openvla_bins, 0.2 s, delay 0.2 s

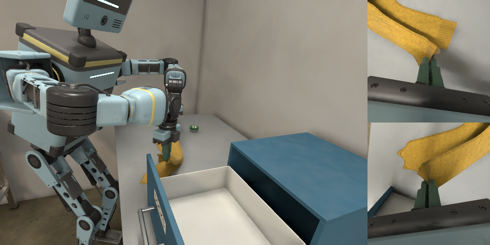R -66 130 732, -6 93 36, 50 -28 82, 3. L -55 14 1005, -6 92 38, -45 -36 82, 3. Base. Camera 500, 5 -93 -37

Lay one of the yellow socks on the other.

116 143 134 130 128 126 0 116 144 135 125 129 128 4 128 128 128
